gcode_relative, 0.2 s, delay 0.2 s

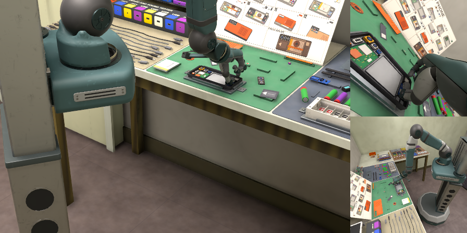R 525 213 15, 29 -4 -96, 79 57 22, 8, tips 17 30 107, 18 63 108, 7 44 70. Base. Camera -100 -1131 767, 26 82 -51, 95 -30 0

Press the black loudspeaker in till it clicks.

G91 G1 X1.5 Y1.3 Z13.3 A0.3 B0.1 C-0.3 S10.0
M100 (thumb) 0.0 -3.1 0.1
M100 (index) -0.5 3.0 0.0
